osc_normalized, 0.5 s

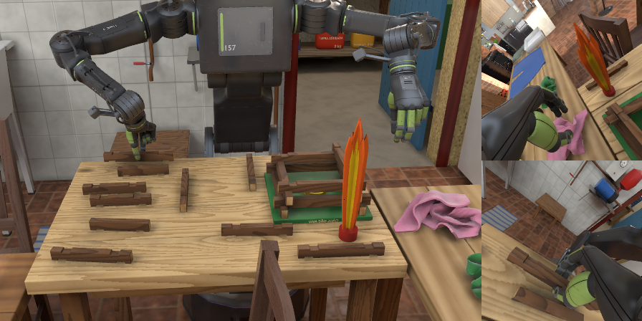R 251 -330 49, 0 0 -100, -100 7 0, 13, tips 15 33 124, 24 61 125, 7 61 125, -10 40 60, -21 39 55. L 534 336 222, 0 0 -100, -100 -1 0, 30, tips 15 -24 124, 24 -69 125, 6 -70 125, -10 -40 66, -21 -39 59. Base. Camera 1632 -93 733, -89 4 -46, 5 100 -1

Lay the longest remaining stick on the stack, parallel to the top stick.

[0.273, 0.570, 0.312, -0.013, -0.012, -0.531, 0.99, 0.000, 0.000, 0.000, 0.000, 0.000, 0.000, 0.000, 0.000, 0.000, 0.001, 0.005, -0.008, -0.003, 0.007, -0.013, 0.000, 0.001, 0.000, 0.000, 0.000, 0.000, 0.37, 0.000, 0.000, 0.000, 0.000, 0.000, 0.000, 0.000, 0.000, 0.000, 0.000, 0.000, 0.000, 0.000, 0.000, 0.000, 0.000, 0.000, 0.000]
